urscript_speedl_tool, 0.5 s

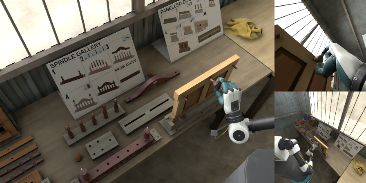R 316 788 603, -35 1 94, 0 -100 1, 11, tips 17 28 107, 18 63 108, 7 45 63, -10 43 56, -22 42 51. Base. Camera 1051, 0 82 58, 100 0 0

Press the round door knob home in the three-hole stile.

speedl(in_tool([-0.001, 0.004, 0.006, -0.02, 0.00, 0.00]), a=5)
rq_move(255)
set_thumb([0.000, 0.000, 0.000])
set_index([0.000, 0.000, 0.000])
set_middle([0.000, 0.000, 0.000])
set_ring([0.000, 0.000, 0.000])
set_little([0.000, 0.000, 0.000])
set_base([0.000, 0.000, 0.000])
